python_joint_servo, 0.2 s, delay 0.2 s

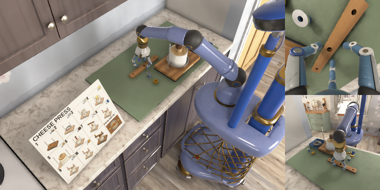R joints -37 44 -33 76 25 67 2, 586 165 42, 0 0 -100, 100 0 0, 63, tips 0 -40 146, 34 20 146, -34 20 147. Torso joints 507. Base. Camera -229 1039 1231, 43 -45 -78, -74 -68 -1
arm.servo_j([-0.646, 0.775, -0.577, 1.328, 0.432, 1.165, 0.027])
arm.gripper.move(0.063)
arm.move_thumb(0.000, -0.040, 0.146)
arm.move_index(0.034, 0.020, 0.146)
arm.move_middle(-0.034, 0.020, 0.147)
torso.move(0.507)
base.move(0.000, 0.000, 0.000)

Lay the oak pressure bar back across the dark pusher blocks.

arm.servo_j([-0.644, 0.787, -0.570, 1.342, 0.438, 1.138, 0.023])
arm.gripper.move(0.059)
arm.move_thumb(0.000, -0.038, 0.147)
arm.move_index(0.032, 0.019, 0.147)
arm.move_middle(-0.033, 0.019, 0.146)
